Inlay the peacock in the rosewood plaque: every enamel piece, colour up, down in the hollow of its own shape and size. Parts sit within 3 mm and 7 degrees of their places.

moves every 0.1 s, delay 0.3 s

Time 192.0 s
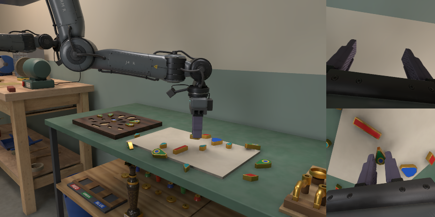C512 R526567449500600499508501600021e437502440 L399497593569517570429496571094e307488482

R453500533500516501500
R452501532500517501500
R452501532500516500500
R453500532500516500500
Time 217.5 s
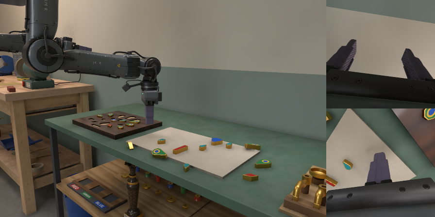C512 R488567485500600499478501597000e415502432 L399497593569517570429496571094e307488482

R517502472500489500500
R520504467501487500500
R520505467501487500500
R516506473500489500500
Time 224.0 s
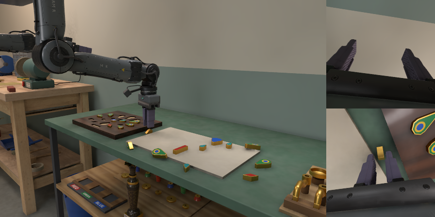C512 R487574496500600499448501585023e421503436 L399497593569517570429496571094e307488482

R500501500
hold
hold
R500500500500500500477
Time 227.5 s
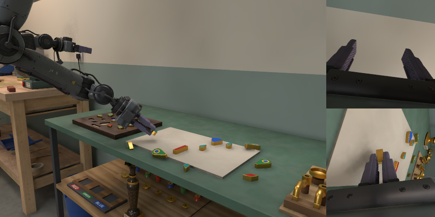C512 R492571469579561502561421501013e396495414 L399497593569517570429496571094e307488482

R500507500
R500506500
R500505500
hold
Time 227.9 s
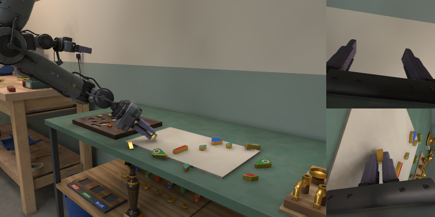C512 R492574469579562502561421501013e397495415 L399497593569517570429496571094e307488482

hold
hold
R500500500500500500510
R500500500500500500506
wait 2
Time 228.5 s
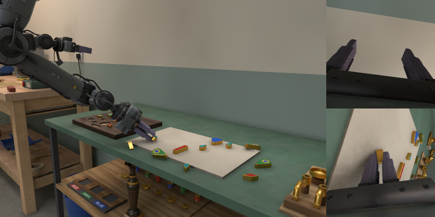C512 R492576469579562502562421501013e398496416 L399497593569517570429496571094e307488482

hold
hold
hold
hold
hold
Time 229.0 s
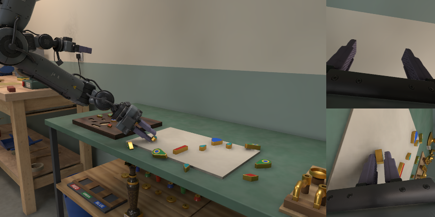C512 R492576469579561502561421501019e398496416 L399497593569517570429496571094e307488482

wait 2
R499500500
R498500500
R497499500
R497498500
R498498500
R497497500
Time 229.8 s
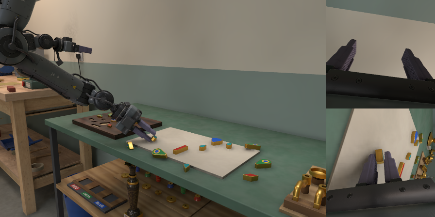C512 R492576469579562502562421501019e397496416 L399497593569517570429496571094e307488482

R495495500
R492494500
R489492499
R490489499
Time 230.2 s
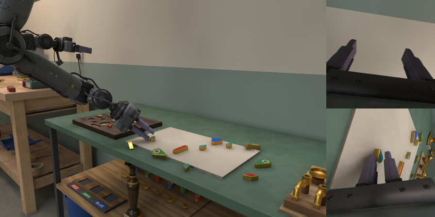C512 R490574469579562502562421501019e396495415 L399497593569517570429496571094e307488482

R495488500
R500487500500500501500e499498495
R502485500500500502500e501498494
R503487500499500506500
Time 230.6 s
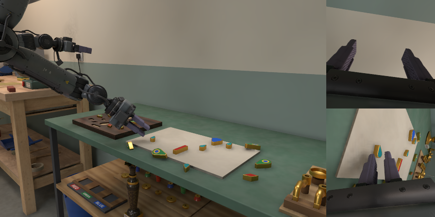C512 R486570469579562502562421501019e393493414 L399497593569517570429496571094e307488482

R503492500499500511500
R505496501500500514500
R506500500500500517500
R506502500499500518500
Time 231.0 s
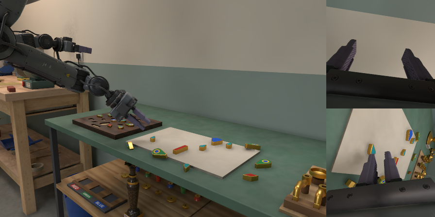C512 R487565469574567501567426502019e392492412 L399497593569517570429496571094e307488482

R506502501499500518500
R505502501499500519500
R505502500499500519500
R505502500499500518500
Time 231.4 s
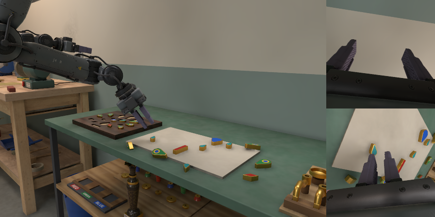C512 R489565469554584501584446502019e396494413 L399497593569517570429496571094e307488482

R504502500500500518500
R504501500500501518500
R503501500499500517500
R504501500499500514500
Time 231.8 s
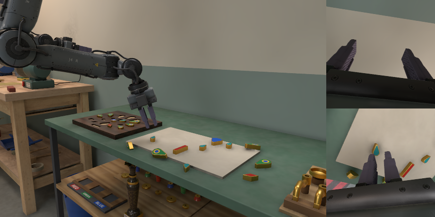C512 R492565469529596500596471502019e402498419 L399497593569517570429496571094e307488482

R503500500499500511500
R501500500500500507500
R501500500500500503500
R500500500500500502500
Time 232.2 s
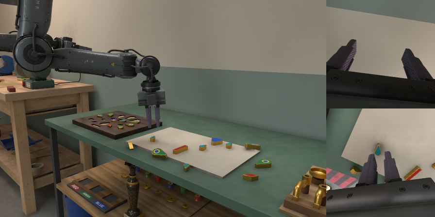C512 R493566469505600500600495502019e409501430 L399497593569517570429496571094e307488482

hold
R500500500
hold
hold
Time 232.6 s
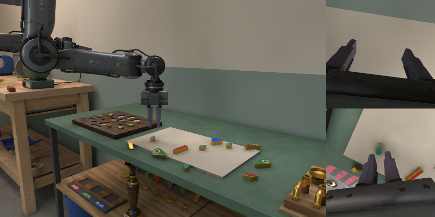C512 R493566469500600500600500502019e412502433 L399497593569517570429496571094e307488482

R500500500500500500509
hold
hold
hold
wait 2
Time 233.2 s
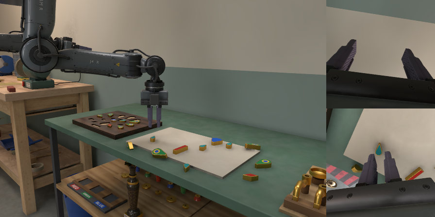C512 R493566469500600500600500502019e412502433 L399497593569517570429496571094e307488482

R500501500500501500500
R500502500500504499500
R499504499500508499500
R497507498500513500500
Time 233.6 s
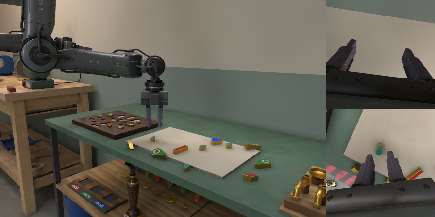C512 R493566469500600500600500502028e412502433 L399497593569517570429496571094e307488482

R497508498500516500500
R498508499500514500500
R498509499500510500500
R499510499500506500500
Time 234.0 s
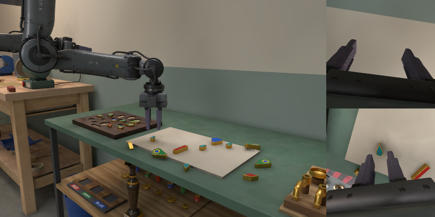C512 R493568468500600500599500486028e411502434 L399497593569517570429496571094e307488482

R499512499
R500514500
R500513500
R500509500
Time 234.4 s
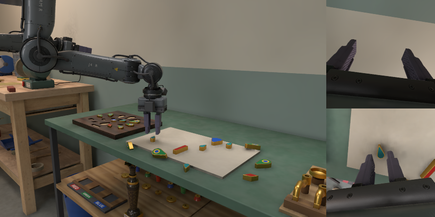C512 R492573468500600500596500473028e410502437 L399497593569517570429496571094e307488482

R500505500
hold
R500500500500501500500
hold
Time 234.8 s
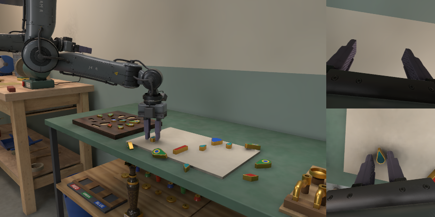C512 R492577468500600500596500473028e410502440 L399497593569517570429496571094e307488482

hold
R500500500500500500472
hold
hold
hold
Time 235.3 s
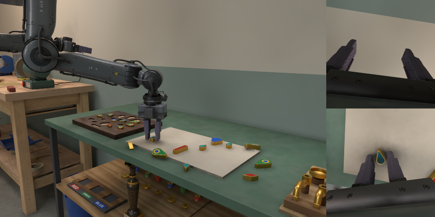C512 R492578468500600500596500472028e410502440 L399497593569517570429496571094e307488482

hold
hold
R500497500
R500491500
R499485502499498500500
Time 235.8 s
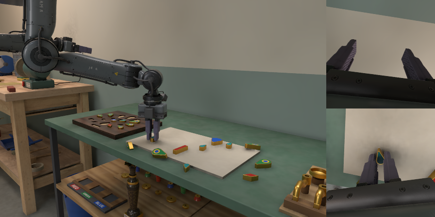C512 R492578468500600500596500472017e410502440 L399497593569517570429496571094e307488482

R497481506499495500500
R491482516500487500500
R481487530500476500500
R473493541500468500500
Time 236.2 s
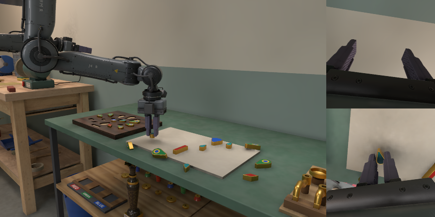C512 R491573469500600499597499475017e411502437 L399497593569517570429496571094e307488482

R468497545500463501500
R465499547501461501500
R463501546501460501500
R462503543501461501500
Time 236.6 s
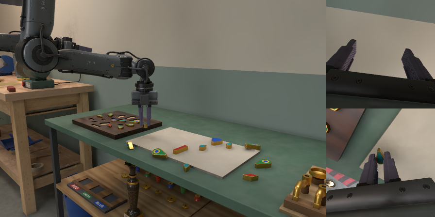C512 R482568483501600499599499514017e412502430 L399497593569517570429496571094e307488482

R463503538501464500500
R467503531501470500500
R474504523500477501500
R483504515500484501500
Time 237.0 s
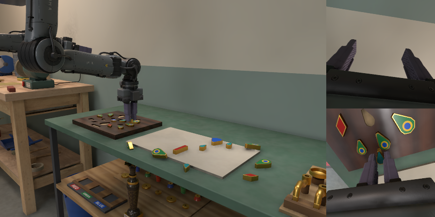C512 R466569503500600500573500568017e416502429 L399497593569517570429496571094e307488482

R491502509501492500500
R496501503501497500500
hold
hold
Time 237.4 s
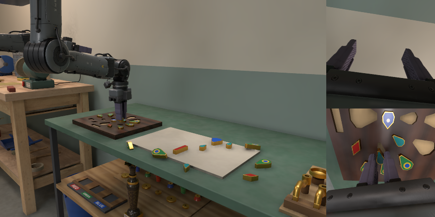C512 R456570512500600500548500587017e419503431 L399497593569517570429496571094e307488482

hold
R501503501
R502506501499500501500
R501507501
R501507500
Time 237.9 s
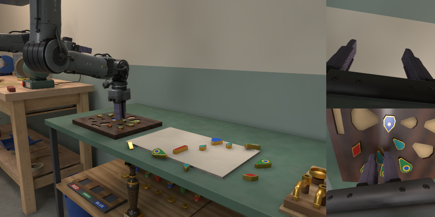C512 R455570512500600500547500588017e419503431 L399497593569517570429496571094e307488482

R500508499
R500507500
R500505500
R500504500
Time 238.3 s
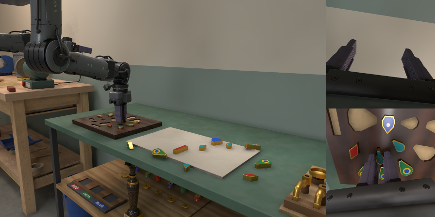C512 R456573513499600499547501588017e418503433 L399497593569517570429496571094e307488482

hold
hold
R500501500500500500516
hold
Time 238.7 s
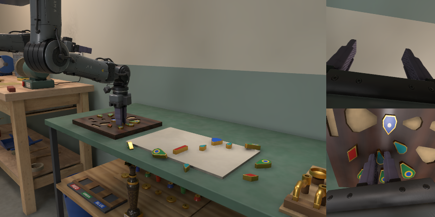C512 R456576512499600500547501588017e418503433 L399497593569517570429496571094e307488482

hold
hold
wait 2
R500499501
R500494500
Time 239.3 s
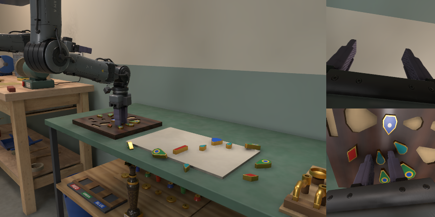C512 R456576512499600499547501588033e418503433 L399497593569517570429496571094e307488482

R501489500
R504486497500496500500
R508485492500490500500
R518487482500477500500
R529490473500463500500
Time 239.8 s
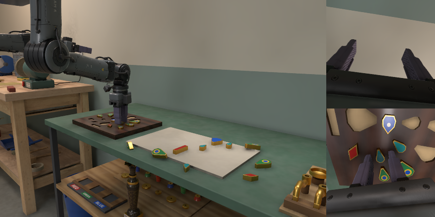C512 R456574513499600500547501588033e418503433 L399497593569517570429496571094e307488482

R534495465500455500500
R535499460500451500500
R533500457500449500500
R532500456500449500500
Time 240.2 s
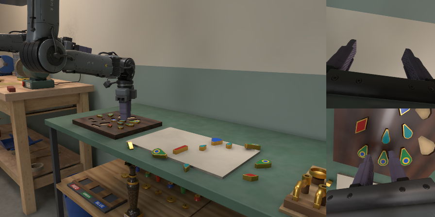C512 R464568505499600500514501599033e417502429 L399497593569517570429496571094e307488482

R529500454500449499500e496500507
R526500452501449498500
R523500450501449497500
R521500451502449494500
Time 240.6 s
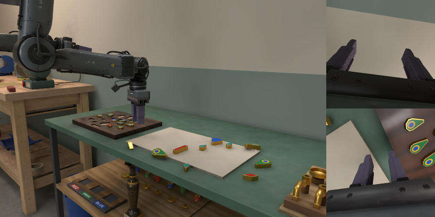C512 R478568486500600500441500581033e411502429 L399497593569517570429496571094e307488482

R519500450503449491500
R516501448504449489500
R512503451503453488500e509473421
R509504457503458487500e501468432
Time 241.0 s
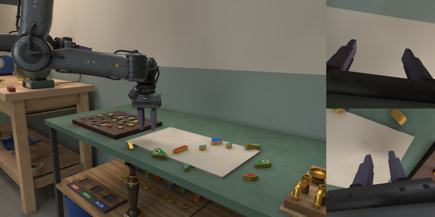C512 R489568464505600504401504515033e411502427 L399497593569517570429496571094e307488482

R506505468504466487500e495471451
R505505476503475488500
R503504486503486491500
R501502494502494494500
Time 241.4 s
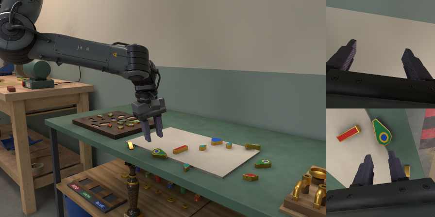C512 R494569442516597516419522446033e415491396 L399497593569517570430496571094e307488482

R500501499501498497500
hold
R500500500
hold
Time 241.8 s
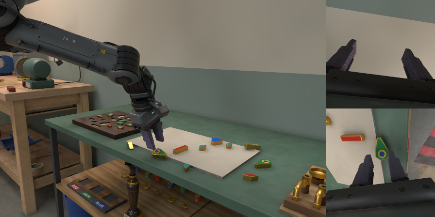C512 R496570435524594525439535429033e412484387 L399497593569517570429496571094e307488482

R500500500500500500510
R500500500
hold
hold
R500501500
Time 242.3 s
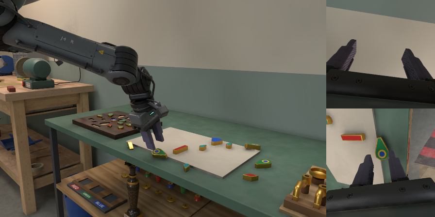C512 R496570435525594525439535429033e411484387 L399497593569517570429496571094e307488482

R500505501500500501500
R500510502
R502514504500500501500
R503516504
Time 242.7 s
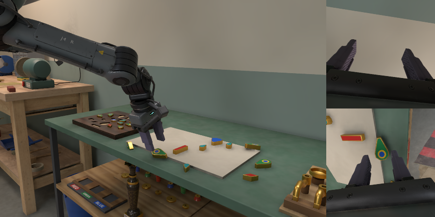C512 R495571435525594525439535429043e411484387 L399497593569517570429496571094e307488482

R503512503
R501507502
R501503501
hold
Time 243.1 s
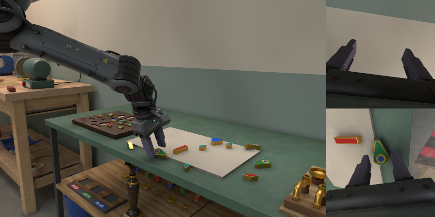C512 R496577437523594525439534429043e414486389 L399497593569517570429496571094e307488482

hold
hold
R499500500500500500460
R500500500500500500460
R500500500500500500460
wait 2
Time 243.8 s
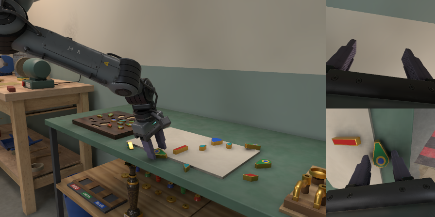C512 R497578437523594525439534429043e415487390 L399497593569517570429496571094e307488482

R500500500500500500465
hold
hold
R500497500
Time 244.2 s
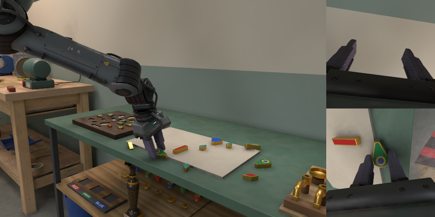C512 R497578437523594525439534429032e415487390 L399497593569517570429496571094e307488482

R500490500
R499483502499502502500
R499478506497505505500e503504504
R497480519496511508500
R493486536496520511500
R490491548496528512500
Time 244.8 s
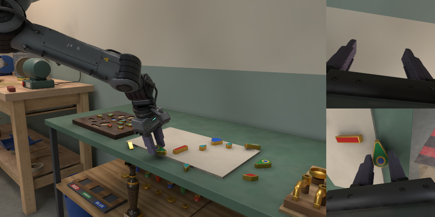C512 R496574437522594524437533429032e414486389 L399497593569517570429496571094e307488482

R489496555495533512500e504531570
R487500559495535511500e498527580
R485501561495536510500e495517571
R484500560495536508500
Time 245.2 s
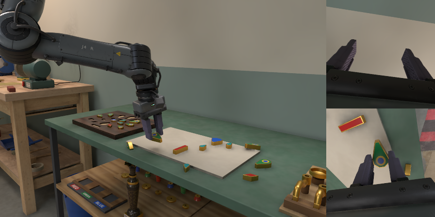C512 R494568451513598514416518449032e418495402 L399497593569517570429496571094e307488482

R484499559496536505500
R484499558498536502500
R483499558500535501500
R482500558501535500500
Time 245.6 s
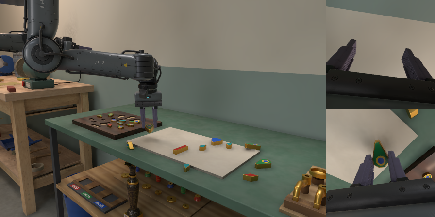C512 R488568477502600502400502501032e418503431 L399497593569517570429496571094e307488482

R481501558501536500500
R481502556500534500500
R482502552500532500500
R485502543501527499500
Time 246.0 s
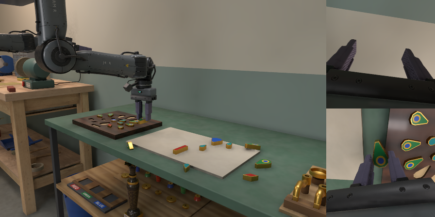C512 R481568503500600500415500553032e423503437 L399497593569517570429496571094e307488482

R488503533501521500500
R492503521501514500500
R495501512501507500500
R498501504500503500500
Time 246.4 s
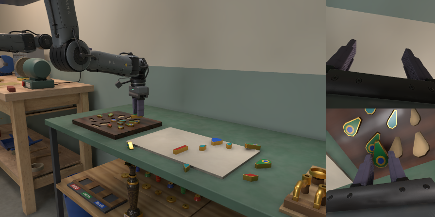C512 R473569526500600500450501587032e430502448 L399497593569517570429496571094e307488482

hold
hold
hold
hold
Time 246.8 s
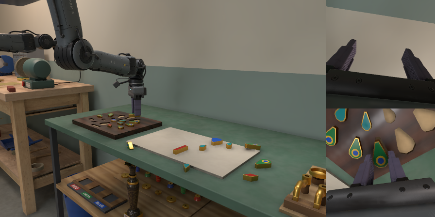C512 R471570533500600500463500593032e431502452 L399497593569517570429496571094e307488482

R500502500500499502500
R501505500499499503500
R501507501499499502500
R500508501
R499508500500500501500
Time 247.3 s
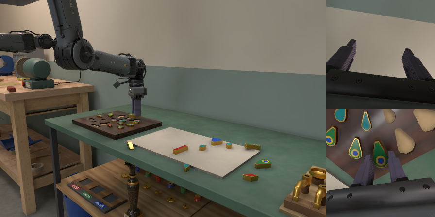C512 R471571532499600500463500593032e431502453 L399497593569517570429496571094e307488482

R500506500
R501505500
R500504500
hold
